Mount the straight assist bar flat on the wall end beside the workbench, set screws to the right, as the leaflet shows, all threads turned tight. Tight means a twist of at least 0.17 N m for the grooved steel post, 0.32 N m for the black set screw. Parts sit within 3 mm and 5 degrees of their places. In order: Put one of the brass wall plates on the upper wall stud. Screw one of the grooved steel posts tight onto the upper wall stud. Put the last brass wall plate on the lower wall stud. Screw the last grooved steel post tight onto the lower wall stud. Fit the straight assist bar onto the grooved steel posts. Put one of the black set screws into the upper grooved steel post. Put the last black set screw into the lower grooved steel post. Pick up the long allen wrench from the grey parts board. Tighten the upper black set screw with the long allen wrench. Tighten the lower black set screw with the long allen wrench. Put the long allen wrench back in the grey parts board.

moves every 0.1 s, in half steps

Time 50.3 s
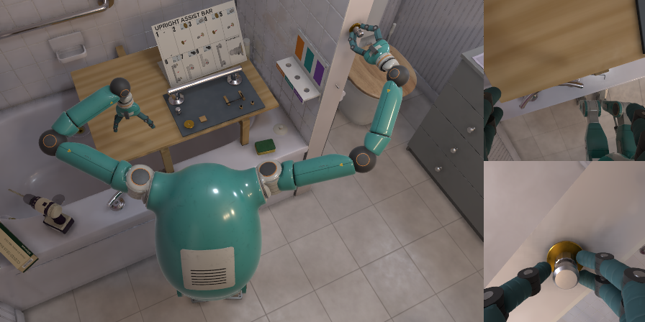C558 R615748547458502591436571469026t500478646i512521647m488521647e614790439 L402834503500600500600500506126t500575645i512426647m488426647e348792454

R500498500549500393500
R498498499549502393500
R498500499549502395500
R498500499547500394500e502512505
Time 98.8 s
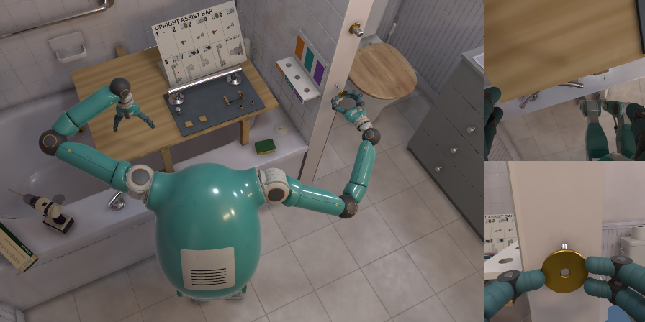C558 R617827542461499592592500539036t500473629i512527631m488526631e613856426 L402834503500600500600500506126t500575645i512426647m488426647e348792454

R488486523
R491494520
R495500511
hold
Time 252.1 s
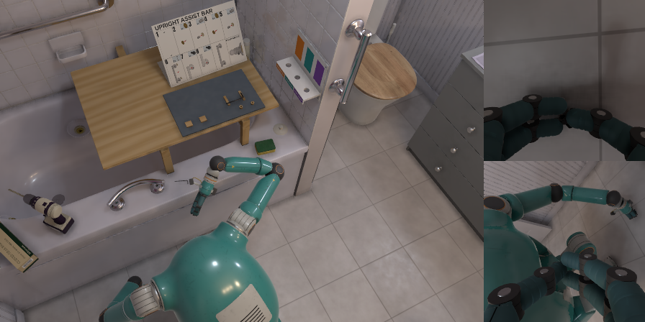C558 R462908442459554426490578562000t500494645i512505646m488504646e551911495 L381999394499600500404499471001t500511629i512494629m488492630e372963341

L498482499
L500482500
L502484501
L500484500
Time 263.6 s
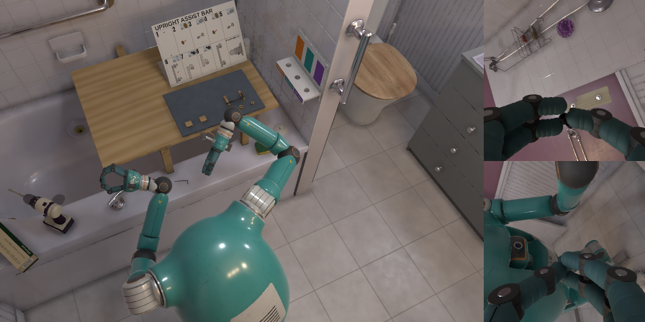C558 R479838454458554427491578562000t500494645i512505646m488504646e560850479 L380830443404472497477582447001t500511629i512494629m488492630e418885380

L509474510514496497500
L505486504507498499500
L502496501
hold
hold
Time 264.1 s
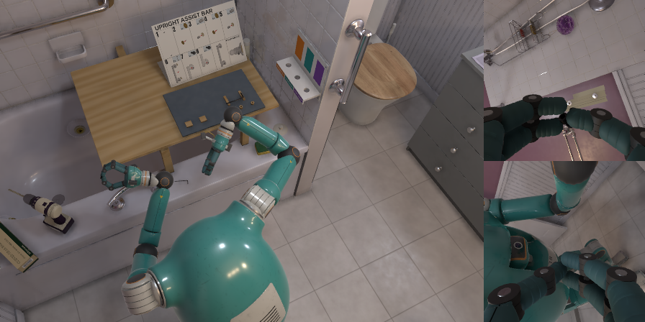C558 R479838454458554427491578562000t500494645i512505646m488504646e560850479 L381828443404473495479585451001t500511629i512494629m488492630e419882384

hold
B500498498
Lt500499500m500503498 B499495496
B498493494
B498490492
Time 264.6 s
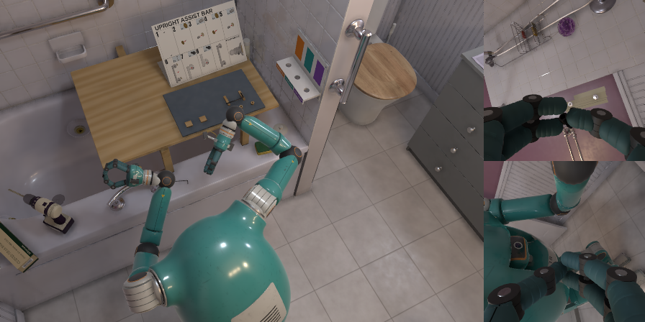C558 R481838455458554427491578562000t500494645i512505646m488504646e563850479 L383828445404473496478584451001t500511630i512494629m488492630e421882386

B498488489
B497486487
Lt500498499 B496484486
B496482484
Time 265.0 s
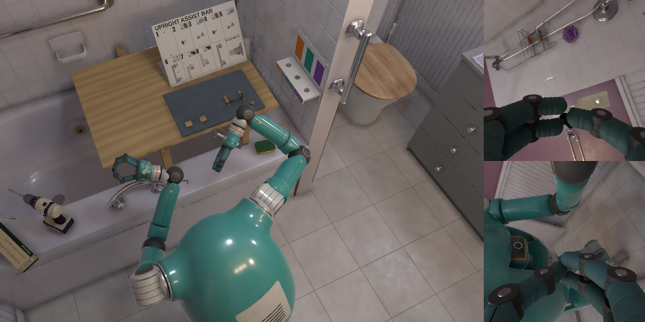C558 R490838458455554429493578563000t500494645i512505646m488504646e573850479 L392828452404473499477584452001t500511630i512494629m488492630e428882392

B496479482
B495477480
B495475478
Li500501500 B494474477
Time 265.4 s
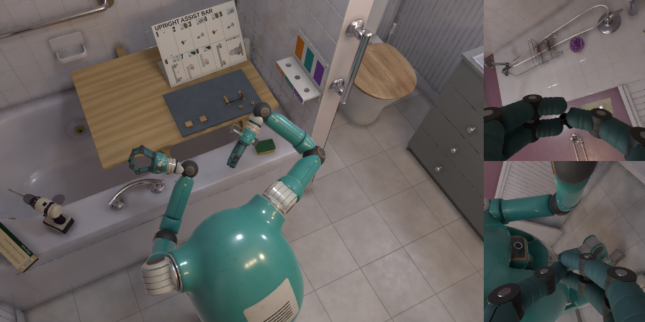C558 R505838463451554431497578563000t500494645i512505646m488504646e589850479 L406828463404473505474584453001t500511630i512494629m488492630e438882400

B494472475
Lt500498499 B494470474
B493469472
Lm500504498 B492467471
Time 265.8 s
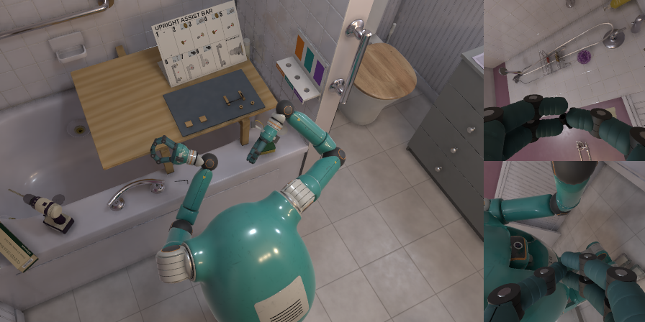C558 R525839468446554435502578563000t500494645i512505646m488504646e610850477 L427828476405473513470584455000t500511629i512495629m488492630e454882411

B492466470
B492465469
Lt500497499 B492464468
B492462467
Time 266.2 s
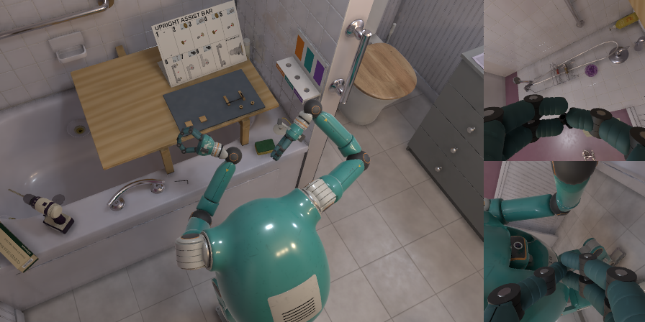C558 R549838472440554441508578562000t500494645i512505646m488504646e634850473 L452828489406473521466584458000t500511629i512495629m488492630e473882421

B491462466
B491461465
B491461465
B491460465
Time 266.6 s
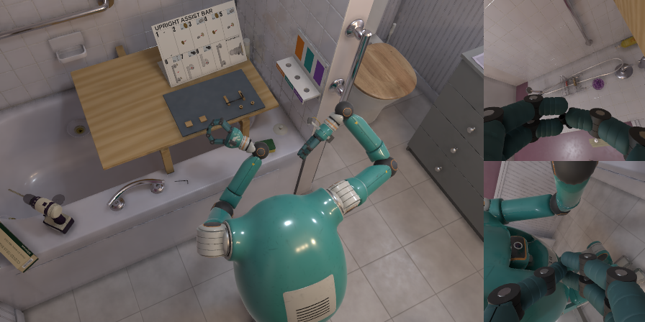C558 R576838473434554448515578561000t500494645i512505646m488504646e661850466 L481828501409473531462584462000t500510629i512495629m488492630e495882431

B491460465
B491460464
B491460464
B491460465
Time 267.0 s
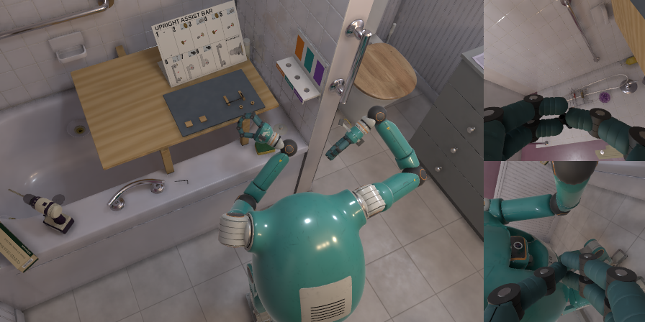C558 R601838472429554454520578559000t500494645i512505646m488504646e688850455 L509828509412473540458584466000t500510629i512495629m488492630e519882439

B491460465
B491461465
B491462466
B491462467
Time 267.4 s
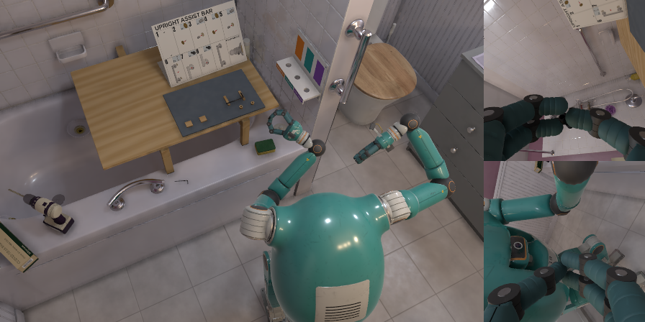C558 R631838468424554463527578557000t500494645i512505646m488504646e713850442 L544828515418473550455584471000t500510629i512495629m488492630e543882444

B492463468
R500500500 B492464468
B492466469
B492467470
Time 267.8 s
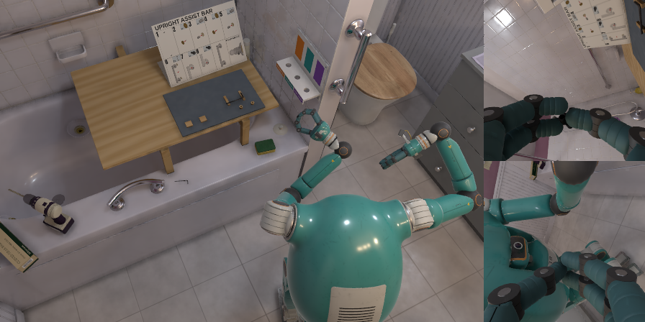C558 R653839463421554469532578554000t500494645i512505646m488504646e734850428 L570828516422473557452584475000t500510629i512495629m488492630e566882446

B493468472
B494469473
B494471475
B494473476
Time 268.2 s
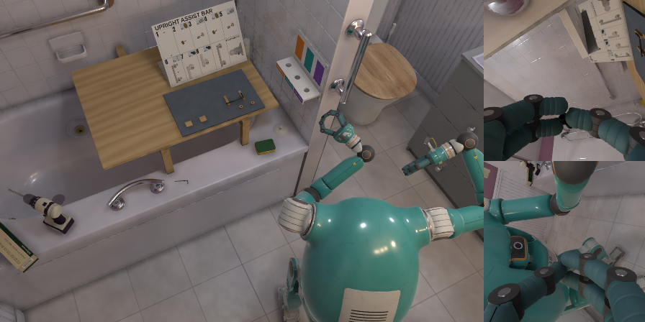C558 R676838455419554477537578551000t500494645i512505646m488504646e751850415 L599828516428473564450584480000t500510629i512495629m488492630e585882447

B494475478
B495477479
B496479481
B496480483
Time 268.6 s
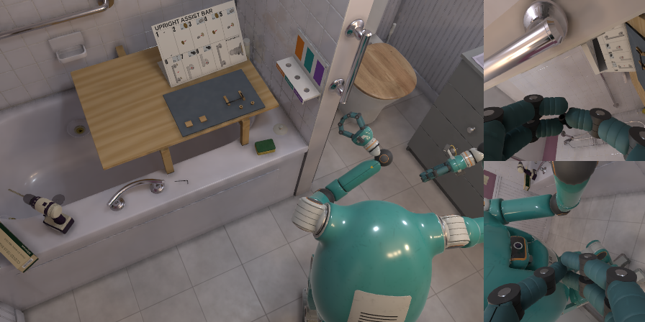C558 R691838448417554482540578548000t500494645i512505646m488504646e764850403 L618828514432473568449584483000t500510629i512495629m488492630e600882446

B496482485
B497485487
B497488489
B498490491
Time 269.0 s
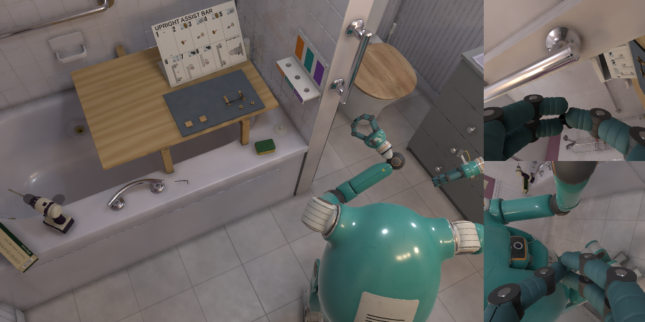C558 R700838443417554485542578547000t500494645i512505646m488504646e771850395 L629828512435473571448584485000t500510629i512495629m488492630e609882444

B499492493
B499494495
hold
B502499499
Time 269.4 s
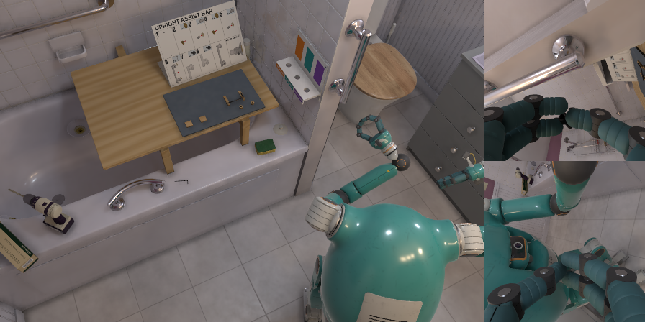C558 R704838441417554487543578546000t500494645i512505646m488504646e774850392 L635828511436473572448584486000t500510629i512495629m488492630e613882444

B513497500
B529494499
B542492499
B548491499
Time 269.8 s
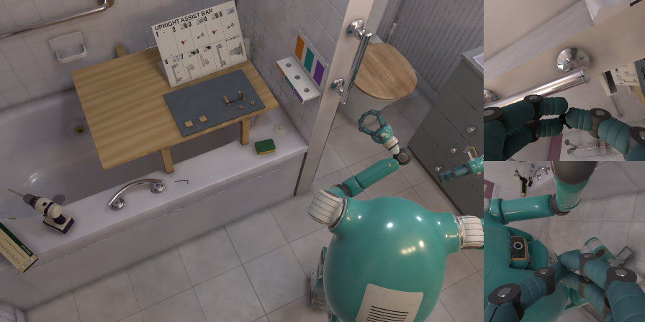C558 R708838451417554487543578546000t500494645i512505646m488504646e778850402 L639828521436473572448584486000t500510629i512495629m488492630e617882454

B544492500
B532494500
B516497500
hold
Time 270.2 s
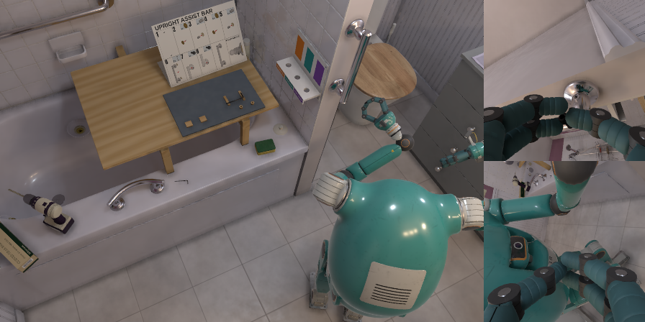C558 R713839466417553487543578546000t500494645i512505646m488504646e783850416 L645828536436473572448584486000t500510629i512495629m488492630e622882468

hold
hold
hold
hold
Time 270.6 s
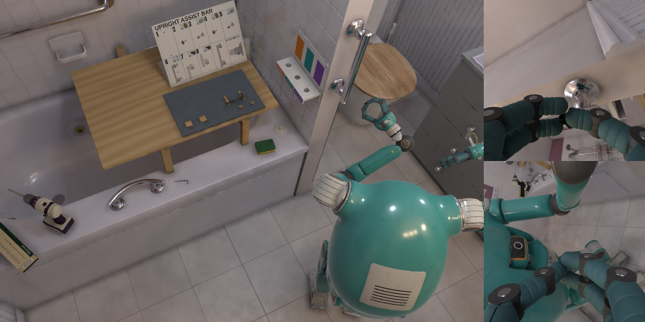C558 R713838464417554487543578546000t500494645i512505646m488504646e783850416 L644828534436473572448584486000t500510629i512495629m488492630e622882467

hold
L489496515
L480492533499502502500
L474490541
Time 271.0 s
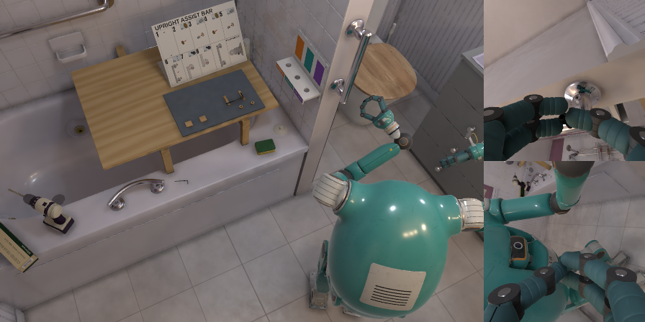C558 R713838464417554487543578546000t500494645i512505646m488504646e783850416 L642827538437473572448584486000t500510629i512495629m488492630e620882469

L473488543497502501500
L473490543497502501500
L474490541499504502500
L474494537
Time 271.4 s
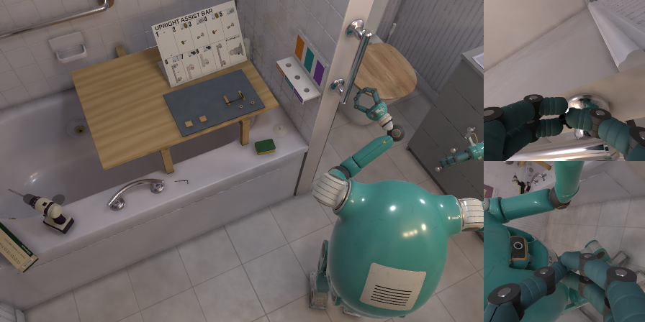C558 R713838464417554487543578546000t500494645i512505646m488504646e783850416 L636825547438473574447583486000t500510629i512495629m488492630e617880473

L475496529
L475498522
L478500517
L487500510
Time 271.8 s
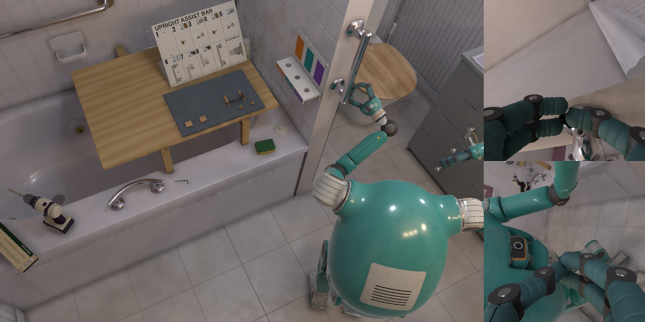C558 R713838464417554487543578546000t500494645i512505646m488504646e783850416 L631824552439473574446583486000t500510629i512495629m488492630e613880475

hold
hold
L500500500
L497500501
L487498499499502502500
